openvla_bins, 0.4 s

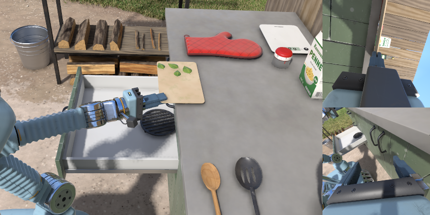R -13 452 648, 28 -19 94, 91 35 -21, 94. L 2 -28 1080, 91 -22 34, 6 -75 -66, 2. Camera 1138, 6 -75 -66

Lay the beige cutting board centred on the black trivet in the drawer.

128 128 128 128 128 128 255 71 108 141 129 115 115 1
